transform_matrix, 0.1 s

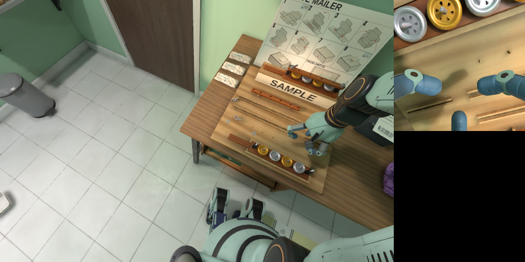R 340 -69 86, -1 -1 -100, 87 49 -1, 42, tips 0 -29 132, 26 15 133, -25 14 133. Base. Camera 37 227 615, 39 12 -91, 29 -96 0
matrix: -0.486 0.874 -0.009 0.340 0.874 0.486 -0.007 -0.069 -0.002 -0.012 -1.000 0.086; gripper: 0.042; thumb: 0.000 -0.029 0.132; index: 0.026 0.015 0.133; middle: -0.025 0.014 0.133
base: 0.000 0.000 0.000

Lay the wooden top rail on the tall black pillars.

matrix: -0.335 0.942 -0.002 0.386 0.942 0.335 -0.004 -0.047 -0.003 -0.003 -1.000 0.078; thumb: 0.000 -0.029 0.133; index: 0.026 0.015 0.132
base: 0.000 0.000 0.001
